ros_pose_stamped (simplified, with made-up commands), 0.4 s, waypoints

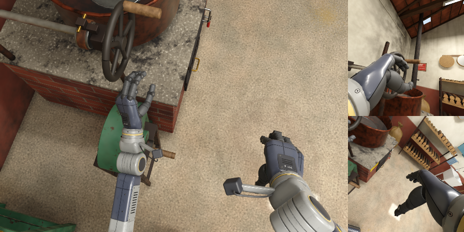R 544 -29 1241, 0 0 -100, 100 0 0, 96, tips 15 -12 123, 21 106 124, 4 106 125, -13 107 122, -28 104 102. L 709 301 1138, 98 -18 -9, -17 -56 -81, 42, tips 15 -19 124, 24 -75 125, 6 -75 125, -10 -40 66, -21 -39 60. Camera 403 149 1906, 29 6 -96, 26 -97 1
right_pose: {position: {x: 0.5438, y: -0.0293, z: 1.2408}, orientation: {x: -0.707, y: -0.707, z: 0.001, w: 0.000}}
right_gripper: {position: 0.0960}
right_thumb: {thumb_x: 0.0149, thumb_y: -0.0120, thumb_z: 0.1231}
right_index: {index_x: 0.0211, index_y: 0.1056, index_z: 0.1242}
right_middle: {middle_x: 0.0039, middle_y: 0.1063, middle_z: 0.1253}
right_ring: {ring_x: -0.0126, ring_y: 0.1067, ring_z: 0.1216}
right_little: {little_x: -0.0282, little_y: 0.1043, little_z: 0.1022}
left_pose: {position: {x: 0.7093, y: 0.3009, z: 1.1383}, orientation: {x: -0.622, y: 0.396, z: -0.627, w: 0.253}}
left_gripper: {position: 0.0416}
left_thumb: {thumb_x: 0.0152, thumb_y: -0.0187, thumb_z: 0.1240}
left_index: {index_x: 0.0236, index_y: -0.0753, index_z: 0.1250}
left_middle: {middle_x: 0.0063, middle_y: -0.0752, middle_z: 0.1252}
left_ring: {ring_x: -0.0098, ring_y: -0.0403, ring_z: 0.0662}
left_little: {little_x: -0.0211, little_y: -0.0394, little_z: 0.0599}

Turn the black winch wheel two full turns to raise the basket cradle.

right_pose: {position: {x: 0.5437, y: -0.0291, z: 1.2408}, orientation: {x: -0.707, y: -0.707, z: 0.001, w: 0.000}}
left_pose: {position: {x: 0.8072, y: 0.3086, z: 1.2298}, orientation: {x: -0.649, y: 0.542, z: -0.434, w: 0.311}}
left_gripper: {position: 0.0415}
left_thumb: {thumb_x: 0.0153, thumb_y: -0.0184, thumb_z: 0.1240}
left_index: {index_x: 0.0236, index_y: -0.0755, index_z: 0.1251}
left_middle: {middle_x: 0.0062, middle_y: -0.0757, middle_z: 0.1258}
left_ring: {ring_x: -0.0099, ring_y: -0.0405, ring_z: 0.0666}
left_little: {little_x: -0.0209, little_y: -0.0394, little_z: 0.0600}
